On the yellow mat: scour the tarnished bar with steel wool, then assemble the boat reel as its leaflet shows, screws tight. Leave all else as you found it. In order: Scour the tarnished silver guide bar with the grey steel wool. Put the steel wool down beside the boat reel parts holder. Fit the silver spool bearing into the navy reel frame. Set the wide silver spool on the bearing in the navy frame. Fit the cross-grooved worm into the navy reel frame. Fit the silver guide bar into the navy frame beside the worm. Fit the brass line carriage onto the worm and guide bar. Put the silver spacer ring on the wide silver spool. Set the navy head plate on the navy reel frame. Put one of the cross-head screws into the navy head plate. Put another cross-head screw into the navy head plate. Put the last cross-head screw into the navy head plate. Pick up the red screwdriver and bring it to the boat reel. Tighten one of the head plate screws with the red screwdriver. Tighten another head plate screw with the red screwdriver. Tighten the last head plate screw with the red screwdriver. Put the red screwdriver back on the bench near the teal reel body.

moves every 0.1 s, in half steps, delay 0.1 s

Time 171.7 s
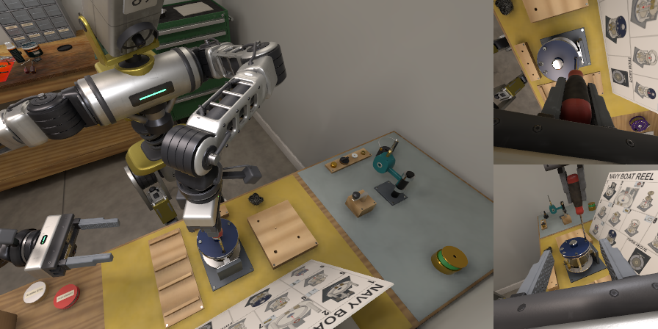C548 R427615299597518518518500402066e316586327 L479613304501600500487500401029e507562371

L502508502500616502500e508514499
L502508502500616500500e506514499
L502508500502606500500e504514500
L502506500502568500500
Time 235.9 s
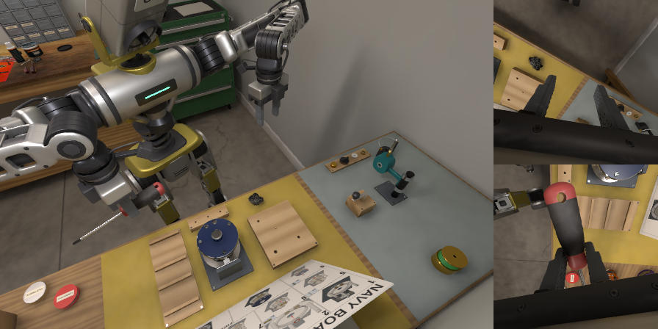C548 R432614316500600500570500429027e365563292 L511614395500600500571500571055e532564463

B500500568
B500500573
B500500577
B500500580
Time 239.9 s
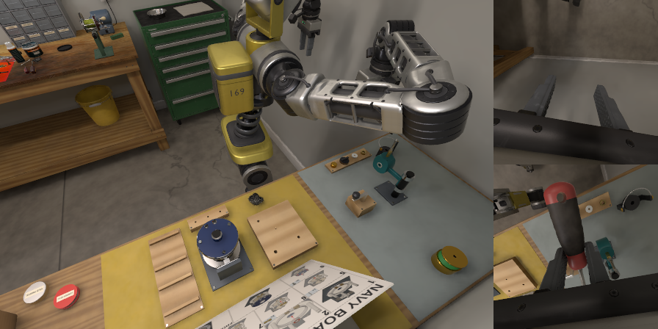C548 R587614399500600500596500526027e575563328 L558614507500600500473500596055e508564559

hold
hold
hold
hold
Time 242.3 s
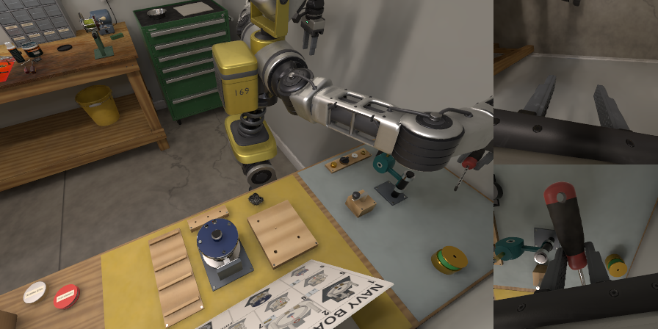C548 R643627352503600503569501428027e574574322 L560614507500600500473500596055e511564559

R557592496500540496500e543512534
R548596503500536498500
R538598506500530498500
R523596506498520498500
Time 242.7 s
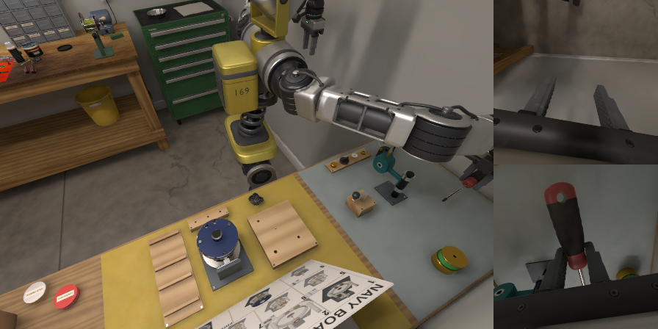C548 R654647350504600503546500411027e582577329 L560614507500600500473500596055e511564559

R512592505500510498500
R504582504
R502570502500500498500
R500554502
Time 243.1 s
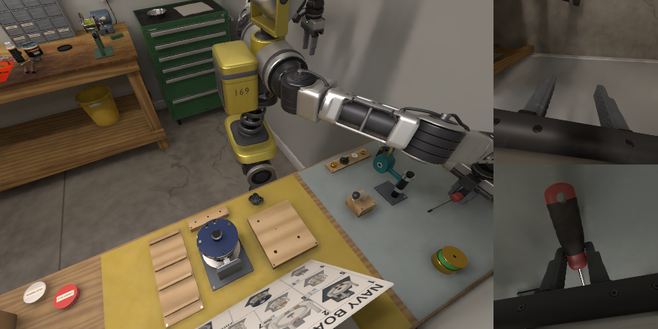C548 R656665351505600502540500408027e587584334 L560614507500600500473500596055e511564559

R500544502
R500530502
R500520500
hold
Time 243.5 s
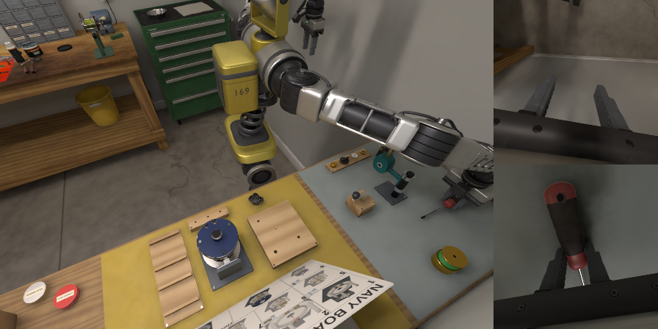C548 R656674351506600502540500408027e589589336 L560614507500600500473500596055e511564559

R500502500
hold
hold
R500502500500500500528
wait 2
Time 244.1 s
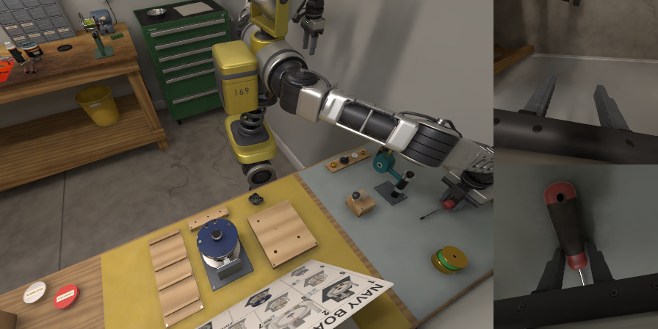C548 R656674351506600502540499408048e589589337 L560614507500600500473500596055e511564559

hold
R500494500
R500486500
R500468500
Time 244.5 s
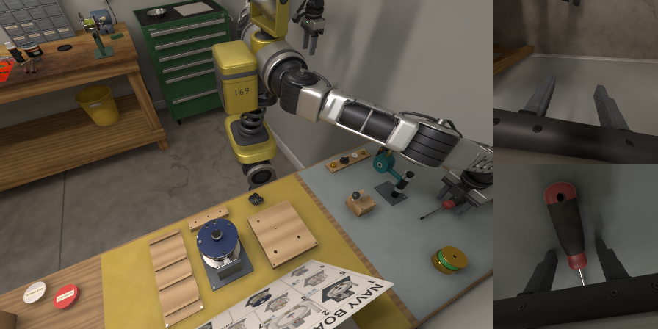C548 R656674351506600502540499408055e589589336 L560614507500600500473500596055e511564559

R500450500
R500434500e491466489 Le500498500
R500422500
R500414500
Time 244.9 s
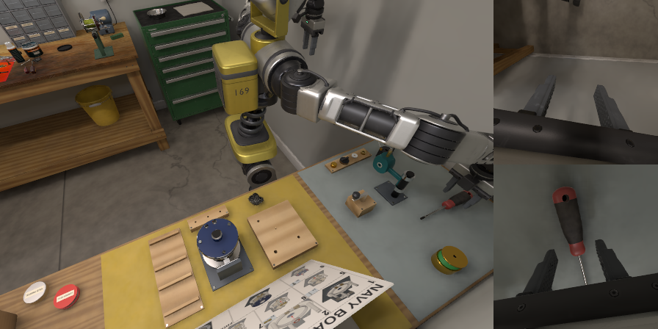C548 R656662351506600502540499408055e587584334 L560614507500600500473500596055e511564559

R500412500
R500422500
R500442500
R500466500
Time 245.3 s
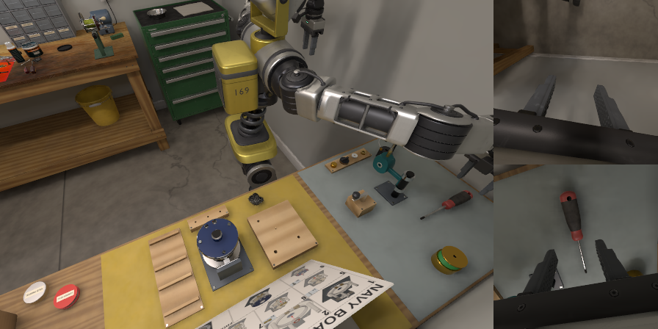C548 R656645351506600502540499408055e584578331 L560614507500600500473500596055e511564559

R500486500
hold
hold
hold
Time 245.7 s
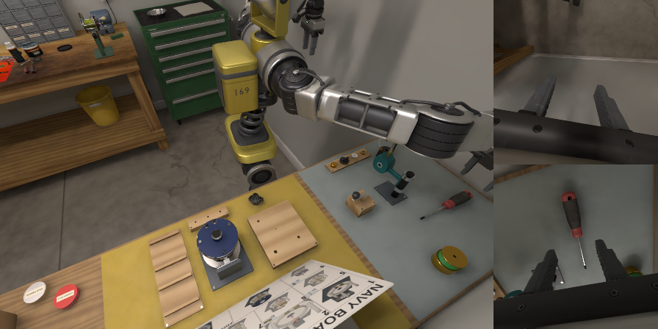C548 R656642351506600502540499408055e584576331 L560614507500600500473500596055e511564559

hold
hold
hold
hold
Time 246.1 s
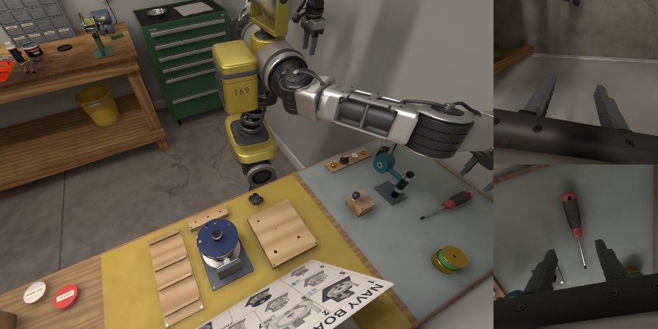C548 R656642351506600502540499408055e584576331 L560614507500600500473500596055e511564559

hold
hold
hold
hold
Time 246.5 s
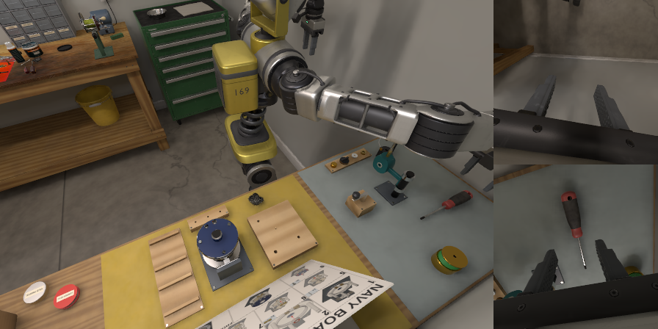C548 R656642351506600502540499408055e584576331 L560614507500600500473500596055e511564559

done
